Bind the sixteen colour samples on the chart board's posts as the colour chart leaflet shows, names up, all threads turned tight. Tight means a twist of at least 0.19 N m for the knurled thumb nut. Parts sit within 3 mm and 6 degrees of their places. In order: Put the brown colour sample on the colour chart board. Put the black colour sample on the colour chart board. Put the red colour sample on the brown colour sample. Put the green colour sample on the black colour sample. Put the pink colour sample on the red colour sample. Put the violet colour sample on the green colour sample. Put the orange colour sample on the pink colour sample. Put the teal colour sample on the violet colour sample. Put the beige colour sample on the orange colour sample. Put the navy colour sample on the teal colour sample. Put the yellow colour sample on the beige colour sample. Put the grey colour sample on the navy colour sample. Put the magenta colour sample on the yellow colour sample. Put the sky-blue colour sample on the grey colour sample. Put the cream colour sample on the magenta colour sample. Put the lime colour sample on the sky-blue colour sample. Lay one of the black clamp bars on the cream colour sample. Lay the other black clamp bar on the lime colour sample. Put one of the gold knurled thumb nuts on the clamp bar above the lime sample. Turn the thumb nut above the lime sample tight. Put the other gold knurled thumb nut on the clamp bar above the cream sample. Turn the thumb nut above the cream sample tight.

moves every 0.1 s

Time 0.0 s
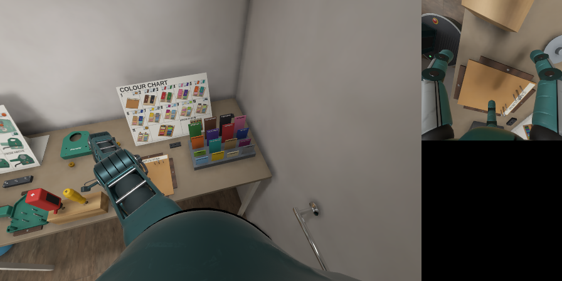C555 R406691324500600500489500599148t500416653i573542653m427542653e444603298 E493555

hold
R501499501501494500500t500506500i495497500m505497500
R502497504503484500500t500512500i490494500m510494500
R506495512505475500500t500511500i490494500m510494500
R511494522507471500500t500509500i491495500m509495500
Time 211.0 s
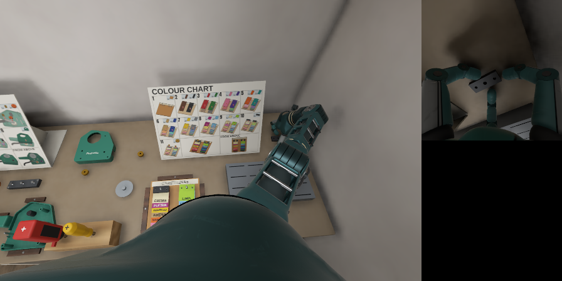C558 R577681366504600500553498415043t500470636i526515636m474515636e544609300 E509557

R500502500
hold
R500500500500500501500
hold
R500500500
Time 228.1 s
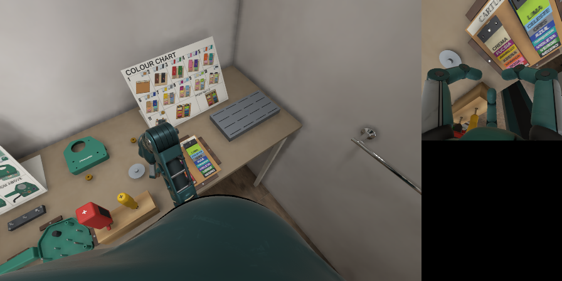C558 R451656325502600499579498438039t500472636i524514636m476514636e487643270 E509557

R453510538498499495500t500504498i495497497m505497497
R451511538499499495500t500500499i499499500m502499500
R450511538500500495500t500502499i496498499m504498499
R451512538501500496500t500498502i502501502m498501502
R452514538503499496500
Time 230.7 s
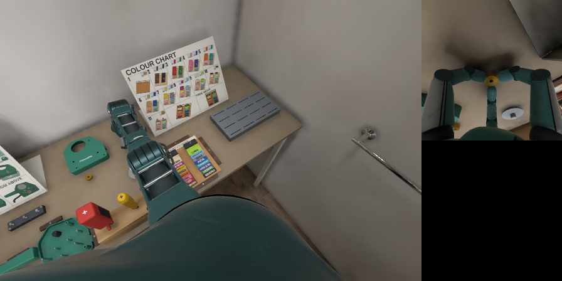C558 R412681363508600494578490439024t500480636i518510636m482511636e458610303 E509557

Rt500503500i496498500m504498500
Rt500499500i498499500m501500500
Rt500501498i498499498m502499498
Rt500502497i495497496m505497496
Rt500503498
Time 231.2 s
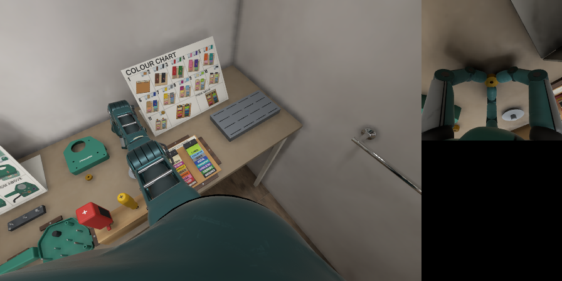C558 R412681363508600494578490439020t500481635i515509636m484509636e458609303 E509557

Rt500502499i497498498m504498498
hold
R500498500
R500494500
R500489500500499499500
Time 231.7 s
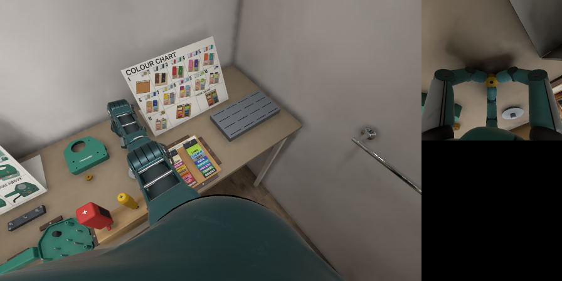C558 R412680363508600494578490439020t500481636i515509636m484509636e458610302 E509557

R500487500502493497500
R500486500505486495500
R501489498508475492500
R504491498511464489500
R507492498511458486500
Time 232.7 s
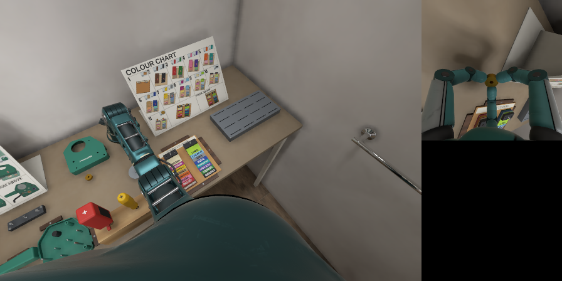C558 R421670365516585550577457547020t500481636i515509636m484509636e463623292 E509557

R520497503509455485500i496497497m504496497
R520497503510455486500t500503498i496497497m504496497
R521497504510455487500i496497497m504496497
R521497504509455487500i496497497m504496497
R520497505510455487500i496497497m504496497
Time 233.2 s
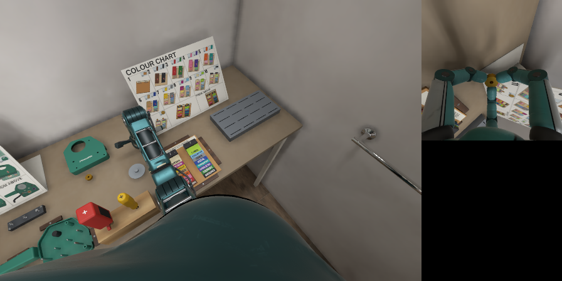C558 R431668367485574566508434575020t500481636i515509635m484509636e473631288 E509557

R519497506510455488500
R521496505510454487500
R522495504509454487500
R524495501508454486500i496496497m504496497
R525495498508454485500m504496497
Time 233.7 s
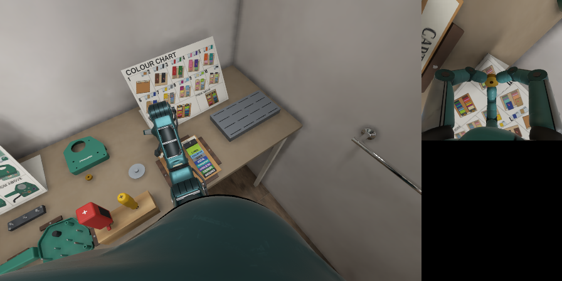C558 R443666369450571550439431539020t500481636i515509635m484509636e482634288 E509557

R527494494507455485500i496496498m504496497
R529492491505455484500i496496498m504496497
R530492489504455483500i496496497m504496497
R530493488504455482500i496496497m504496497
R531495487504455482500i496496497m504496497
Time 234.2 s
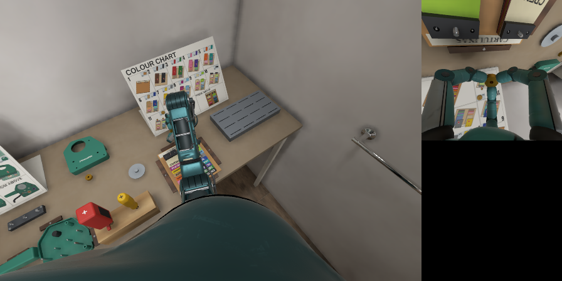C558 R458663362448585511417453469020t500481636i515509635m484509636e487633291 E509557

R530497487504455482500i496496497m504496497
R529501488504455482500i496496497m504496497
R526505490505455483500i496496497m504496497
R522507492506456483500i496496497m504496497
R517508494506457483500i496496497m504496497
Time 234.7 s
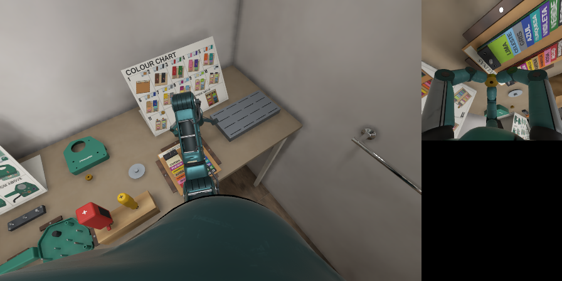C558 R473665356480597488459481411020t500481636i515509635m484509636e490634290 E509557

R510507497505463486500i496496497m504496497
R505507498504471489500i496496497m504496497
R502505499504480493500i496496497m504496497
R500503499502488496500i496496497m504496497
R500501500501494499500t500502499i497497498m503496498
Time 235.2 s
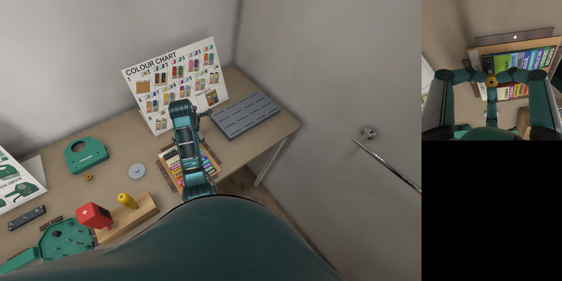C558 R476668356500599490497490401020t500481636i515509635m484509636e489637286 E509557

Ri498497499m502497499
R500500500500500500500i498497499m502497499
Ri498497499m502497498
Ri498497498m502497498
Ri498497498m502497498
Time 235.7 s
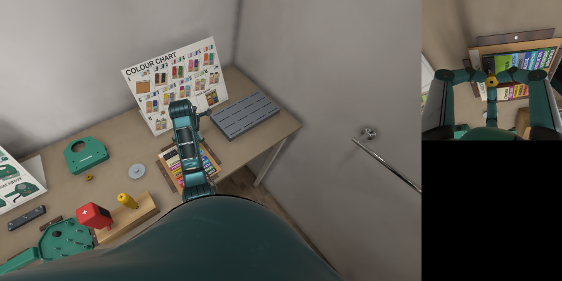C558 R476668356500600490498490401020t500481636i516509636m484509636e489637286 E509557

Ri498497498m502497498
Ri498497498m502497498
R501500500i498497498m502497498
Ri498497498m502497498
R500501500i498497498m502497498e500496498
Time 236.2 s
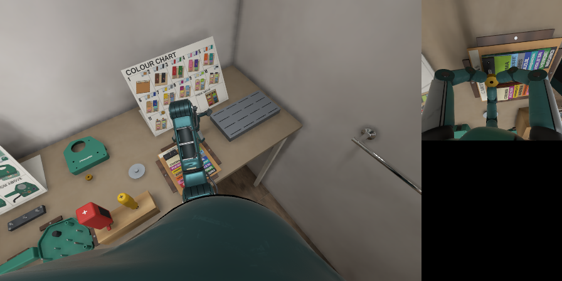C558 R476668356500600490497490401020t500481636i516509636m484509636e489637286 E509557

Ri498497498m502497498e500493496
Ri498497498m502497498e501490495
Ri498497499m502497499e501489495
Ri498497499m502497499e501487494
Ri498497499m502497499e501485494
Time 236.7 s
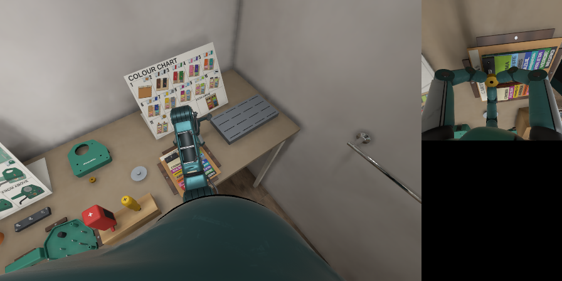C558 R476676356500599490497490401020t500481636i516509636m484509636e490639284 E509557

Ri498497498m502497498e501483494
Ri498497498m502497498e501482494
Ri498497498m502497498e501482494
Ri498497498m502497498e501482495
Ri498497498m502497498e501482496
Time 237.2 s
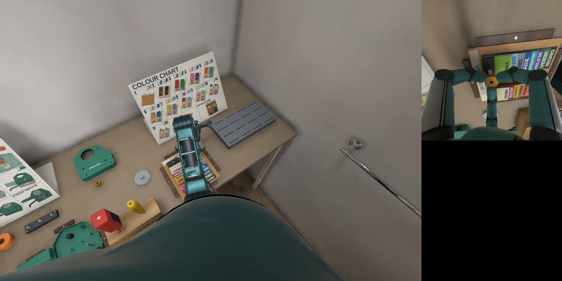C558 R476687356500599490497490401020t500481636i516509636m484509636e490640281 E509557

Ri498497498m502497498e501483497
Ri498497499m502497499e501485497
Ri498497499m502497499e500487498
R500499499i498497499m502497499e500489498
Ri498497498m502497498e500493499
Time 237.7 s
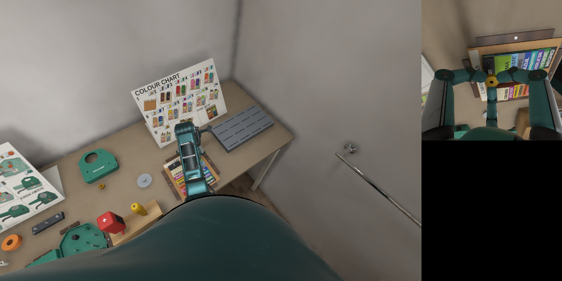C558 R476695356500599490497490401021t500481636i516509636m484509636e491640280 E509557

R500499500i498496498m502497498
Ri498496498m502496498
Ri498497498m502497498
Ri498497498m502497498
Ri498497498m502497498
Ri498497499m502497499
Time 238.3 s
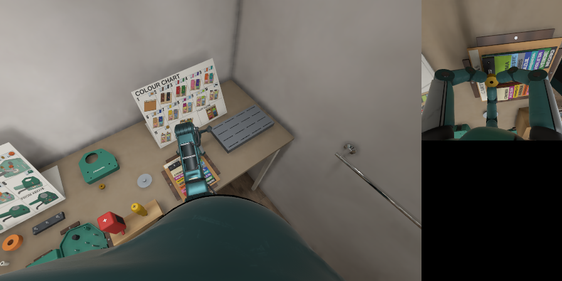C558 R476695356500600490497490401020t500481636i516509636m484509636e491640280 E509557

R500500500i498497499m502497499
R500501500501500500500i498497499m502497499
R499504500i498496498m502496498
R499507500i498496498m502496498
R500508500i498496498m502496498
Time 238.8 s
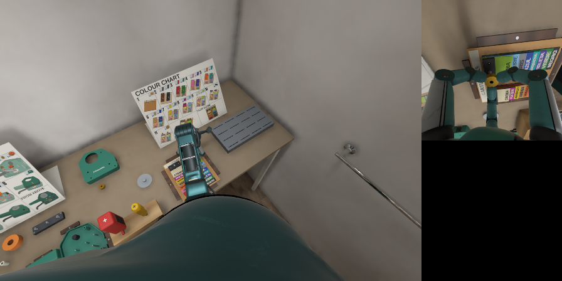C558 R475696356500600491497491400020t500481636i516509636m484509636e491640279 E509557

R500506500i498496498m502496498
R500504500i498496498m502496498
R500502500i498496498m502496498
R500502500i498497498m502496498
R500503500i498497498m502497498
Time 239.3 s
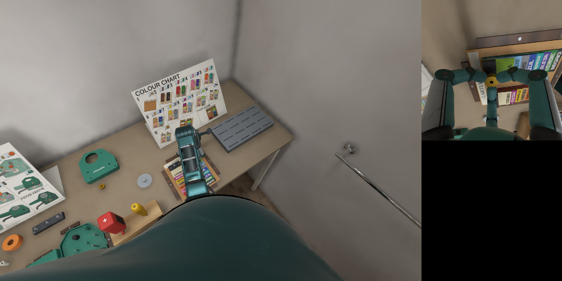C558 R475699356500600491497491400020t500481636i516509636m484509636e491640279 E509557

R500503500i498497498m502497498
R500502500i498497498m502497498
Ri498497498m502497498
Ri498496498m502496498
Ri498497498m502497498
Ri498497498m502497498
Ri498497498m502497498
R500500500500501500500i498496498m502496498
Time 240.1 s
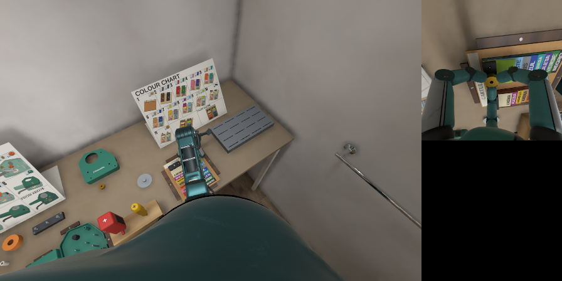C558 R475700356500600491497491400020t500481636i516509636m484509636e491640279 E509557

R500500500499503500500i498496498m502496498
R500500500499514500500i498496498m502496498
R500500500499534500500i498496498m502496498
R500500499499551500500i498496498m502496498
R500500500500558499500t500503499i497496498m503496498
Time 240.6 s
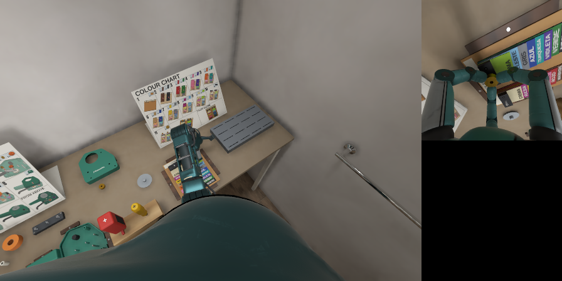C558 R475700356495599491454489412020t500481636i515509635m484509636e488638282 E509557

R500501500500560499500t500503498i496495497m504495497
R500500500500560500500t500504498i496495497m504495497
R500500500500560500500i496495497m504495497
R500500501500560499500i496495497m504495497
R500500501499560499500i497495497m504495497
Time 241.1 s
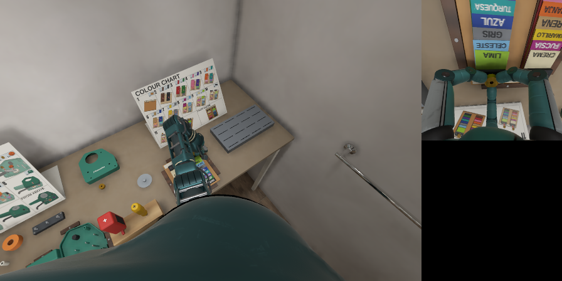C558 R475700356490599501401490502020t500482635i515509635m484509635e483630294 E509557

R500500501499560500500i497495497m504495497
R500500501500560500500t500503499i497495498m503495498
R501500500500560500500i497495498m503495498
R501500500500560500500i497495498m503495498
R501500500500560500500i497496498m503495498
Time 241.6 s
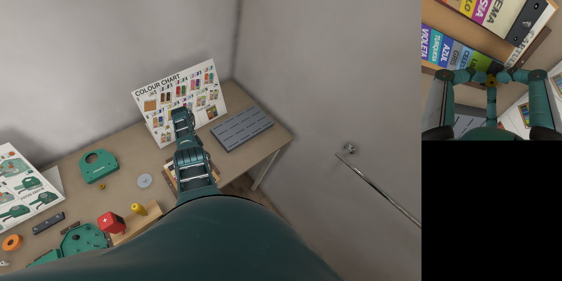C558 R475700356496600509458490590020t500482636i515509636m484509636e484619307 E509557

R501500500500561500500t500502499i497496498m503496498
R501500500500560501500t500501499i498496498m502496498
R501500500501560501500i498496498m502496498
R501500500501560500500t500502499i498496498m502496498
R501500500501561500500i498496498m502496498
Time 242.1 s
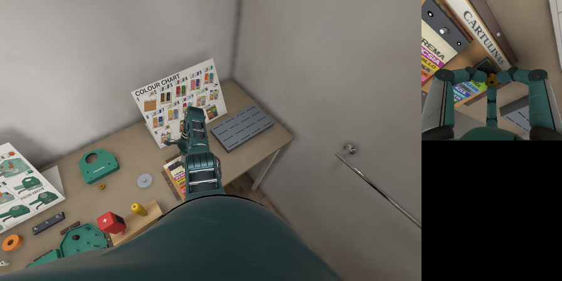C558 R476700356507599507562490578020t500481636i516509636m484509636e491624302 E509557

R501500500501560500500i497496498m502496498
R501500500501560500500i497496498m502496498
R501501500502561500500i497496498m502496498
R501500500502561500500i497496498m502496498
R501500500502561500500i497496498m502496498
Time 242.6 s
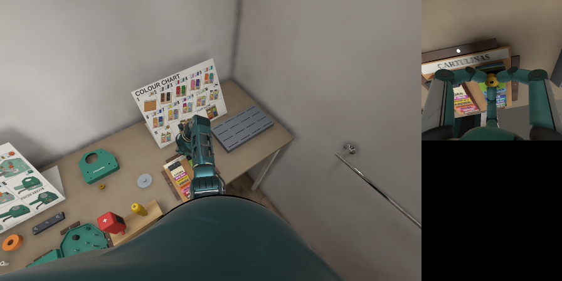C558 R476700356510599496597489478020t500481636i516509636m484509636e494635289 E509557

R501501500502560499500i497496498m502496498
R501500500502558499500i497496498m502496498
R500500500502550499500i498496498m502496498
R500500500502529499500i498496498m502496498
R501500500502510499500i498496497m502496498
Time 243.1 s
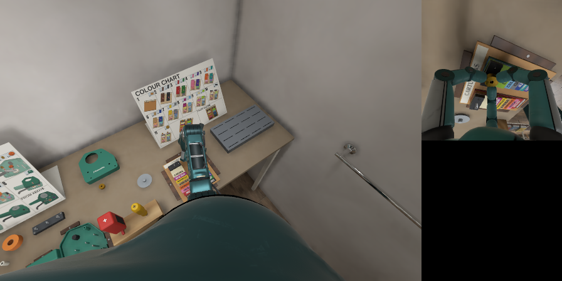C558 R475700356504599490543489410020t500481636i516509636m484509636e492640281 E509557

Ri498496498m501497499
Rt500501500i499497499m501497499
R501500500501499500500i499498499m501498499
R501500500501498500500t500501500i500499500m500499500
R501500500500490500500t500499500i501500500m499500500
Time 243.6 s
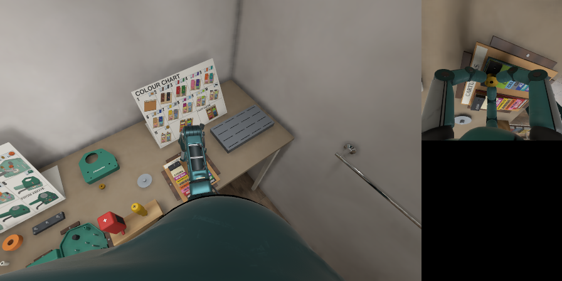C558 R476700356504600491542490410021t500481636i516509636m484509636e493640280 E509557

R501500500499470500500t500498500i501501500m499501500
R501500500499452500500t500498500i502501500m498501500
R500500501500443500500t500498500
R500499501500440500500t500499499
R501499501500439501500
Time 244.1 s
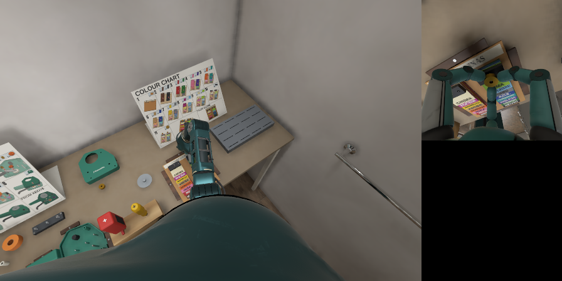C558 R476700356511599497595489471026t500478636i518510636m482511636e494636287 E509557

R500499501500439501500i501501500
R500500501500440500500m499500500
R500500502500440500500t500500501
R500499501499440500500
R499499501499440500500
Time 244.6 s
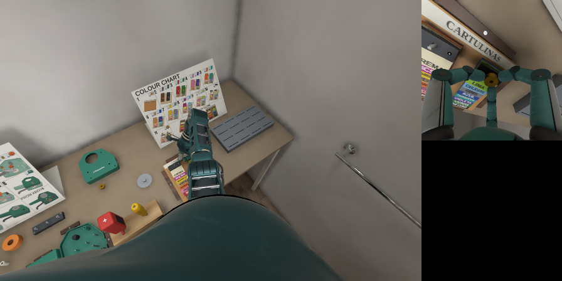C558 R476700356507599508567489573027t500477636i519511636m481511636e492626301 E509557

R499499501500440500500i501500500
R500499500500440500500
R499500500500440499500
R499500500500440499500
R499499500500440499500
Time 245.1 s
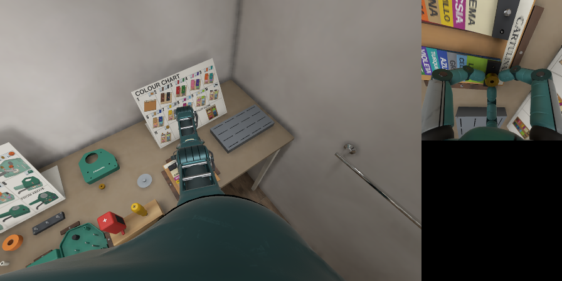C558 R476700357496599510464489593028t500477637i519511636m481511636e485619306 E509557

R499500500500440499500
R499500500500440500500
R499500500500440500500
R499501500500440500500
R499501499501440499500
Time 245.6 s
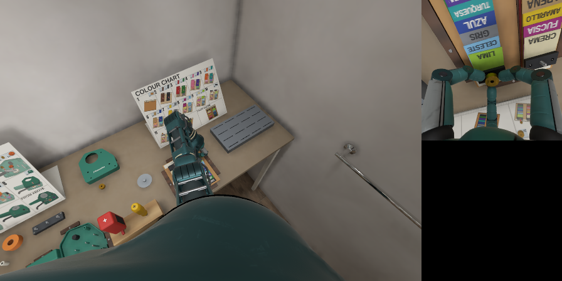C558 R475700357489599500401489509028t500477637i519511636m481511636e483628296 E509557

R500500499501440500500
R500500499501440500500
R500500499501440500500
R500500499500440500500
R501500499500441500500
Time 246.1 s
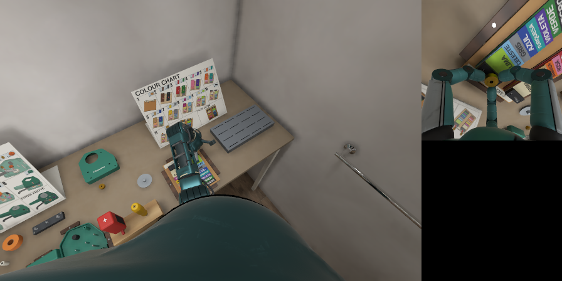C558 R475700356495599491448489415028t500477637i519511636m481511636e487638283 E509557

R501500500501446500500
R501500500501467501500
hold
R500501500500498500500
R500501500500500500500
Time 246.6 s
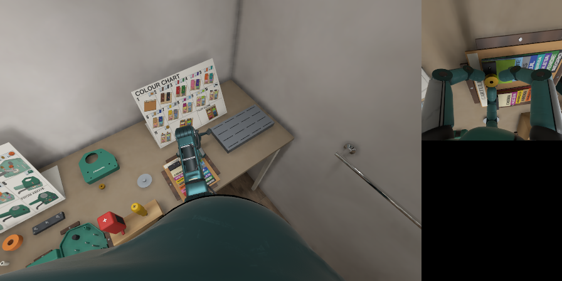C558 R475700356500600490497490401028t500477637i519511636m481511636e490640280 E509557

Rt500503500i498499500m502499500
R500500499500502500500t500502499i498499499m502499499
R500500499500507500500t500508495i490494494m510494494
R500500499500526500500t500502500i498499500m502499500
R500500500499546500500t500504498i495497497m505497497
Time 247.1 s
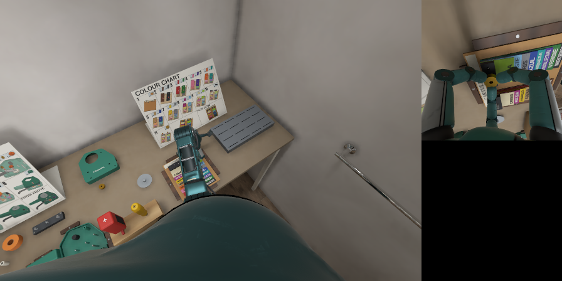C558 R475700356498600490480490402020t500481635i515509634m484509635e490640280 E509557

R500500501500556500500t500508496i491495495m510494494
R500501501500559500500t500511493i487493491m514492490
R500500501500561500500t500509495i490494493m512493492
R500500501500561500500t500507495i491495494m510494493
R500500501500560499500t500506496i493496495m508495494
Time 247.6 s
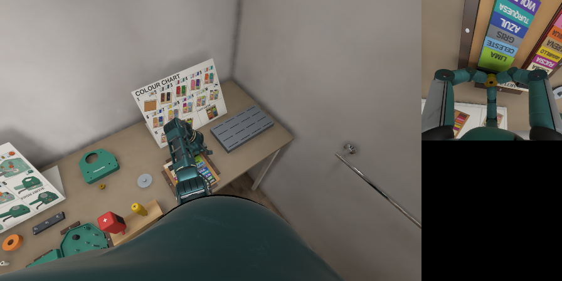C558 R475700356490599497405489472019t500482635i515509634m485509635e484633290 E509557

R500500501500560499500t500505497i494496496m507496495
R501500501499560500500t500504498i495497497m506496496
R501500500499560501500
R501500500500560500500m506496496
R501500500500560500500i496497498
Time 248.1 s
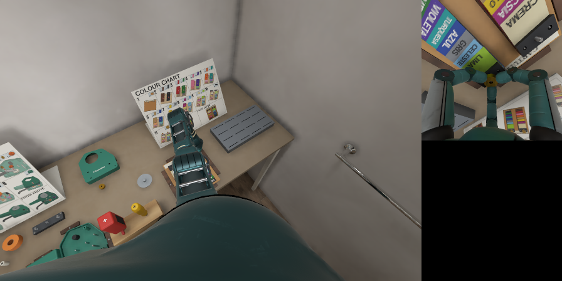C558 R475700356494599508432490573019t500481635i515509634m485509635e483622304 E509557

R501500500500561501500m505496497
R501500499500561501500
R501500499500560501500t500504498
R501500499500560501500
R501500499500560501500t500503498i496498498m504497497
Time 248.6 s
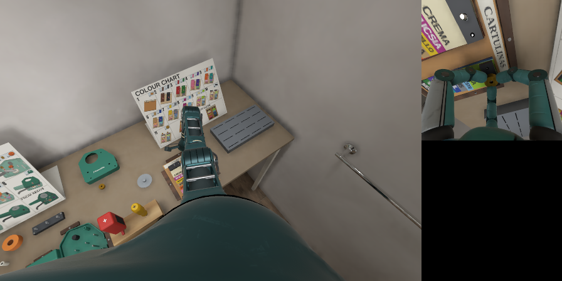C558 R476700356505599509535490593019t500481635i515509635m485509635e489622305 E509557

R501500499501561501500m504497497
R501500499501561500500i497498498m504497497
R501500499501560500500m503497497
R500500499501561501500
R500500500502561501500
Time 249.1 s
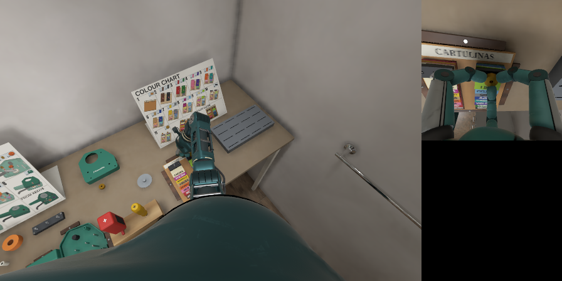C558 R476700356511599499599489509019t500481635i516509635m485509634e494633293 E509557

R500500500502560500500i496497497m504497497
R500500500502560500500t500504497i495497497m504497497
R500500500502560500500t500507497i494496497m506495497
R500500500502557499500i493495497m506495497
R500500501502538499500i493495496m507495496
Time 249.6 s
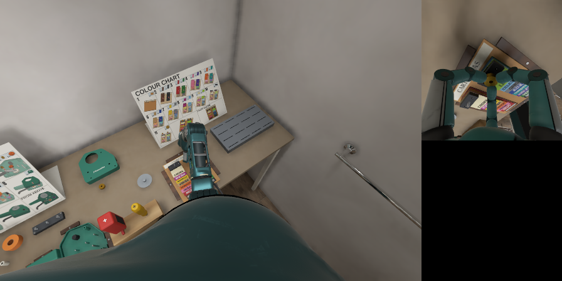C558 R476700355505599490554488416019t500481636i515509635m485509635e493639282 E509557

R500500501502516499500i494496496m506495496
Rt500505497i495496497m505496497
Rt500505498i496497498m504496498
Rt500504498i497498498m503497498
R500500501501498500500t500502499i499499499m501499499
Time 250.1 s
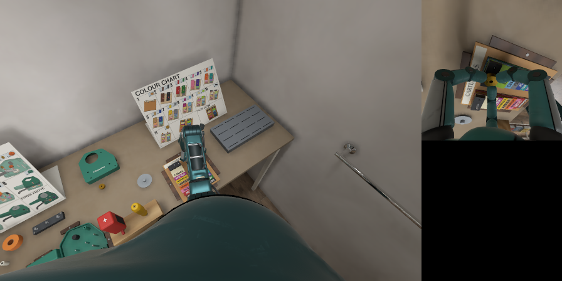C558 R476700356504599490541489410019t500481636i515509635m485509635e492640280 E509557

R500500501501496500500t500499500i500500499m500500499
R500500500500479500500i501500500m499500500
R501500500499457500500t500498500i501501500m499501500
R501500501500445500500t500498500i502501500m498501500
R500500501500441500500
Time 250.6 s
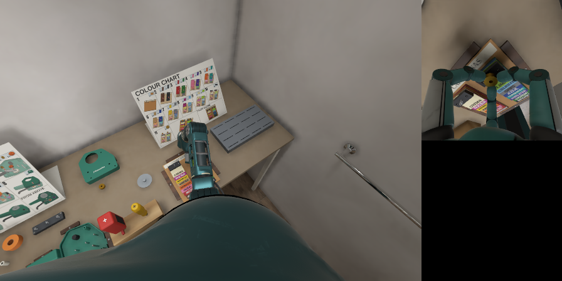C558 R476700356509599494582489443024t500478636i517510636m483510635e494638284 E509557

R501500500500440500500t500499499
R500499501500439501500
R500500502499440501500t500499500i501501501m499501501
R500500502499440500500t500500501
R500499501500440500500
